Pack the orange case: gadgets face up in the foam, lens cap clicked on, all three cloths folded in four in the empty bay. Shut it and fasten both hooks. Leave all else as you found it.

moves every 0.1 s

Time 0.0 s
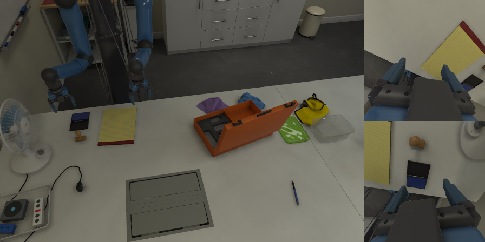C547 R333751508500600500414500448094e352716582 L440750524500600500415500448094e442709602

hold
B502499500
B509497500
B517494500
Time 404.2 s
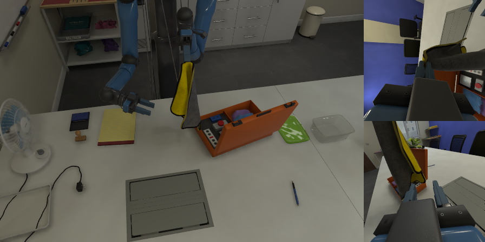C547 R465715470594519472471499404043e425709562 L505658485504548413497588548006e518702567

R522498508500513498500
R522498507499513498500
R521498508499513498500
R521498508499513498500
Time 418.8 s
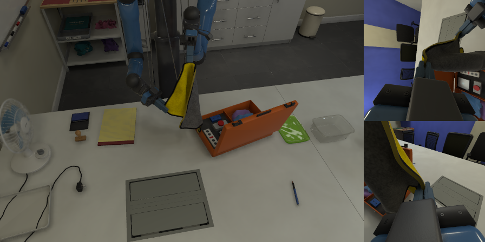C547 R482711464575531441445480419007e430711577 L508658483494552415495585552006e521701563

R486491497497499511500 L505501497501503503500
R486490497498499511500 L505501497502503503500
R486490496498500510500 L505501497502503503500
R486490496497500510500 L505501497501503503500
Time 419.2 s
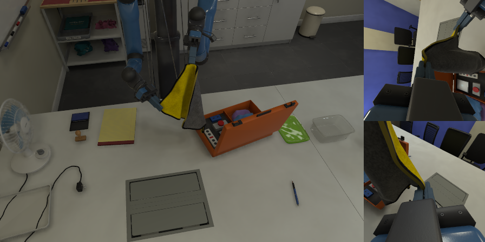C547 R477708463570540441449470419007e430711573 L510658482488553416493584554006e525701561

R486490497497499511500 L504502497501503504500
R486489497498499511500 L504504497502503504500
R486488497498499511500 L504504497502503503500
R487488497497499511500 L504504497501503503500
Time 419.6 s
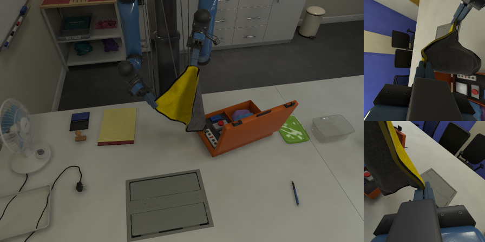C547 R470702461563550440457457420007e430710568 L512660480481554418491582557006e528701561

R487488497497500511500 L504505497501503503500
R487488498498500511500 L504505497502504503500
R487487498498499511500 L503505497502504503500
R488487497498499511500 L502506496501503503500
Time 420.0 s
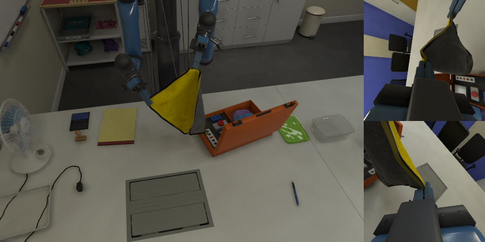C547 R464697460554557438466448422007e430709563 L513662479474555421491580559006e532701561

R488487497497500511500 L502507496501503503500
R489486498497500511500 L502507496502503503500
R489486498498499511500 L501507496502503503500
R489487498498499511500 L501507496501503503500
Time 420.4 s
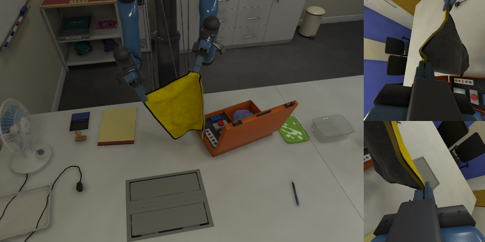C547 R459691459544563436477440424007e430707557 L514666477467556424490578562006e534702562

R490488498497499511500 L500508496501503504500
R491488498497499510500 L500508495501503504500
R491487498498500511500 L500508496502503503500
R491488499498500511500 L499508496502503503500
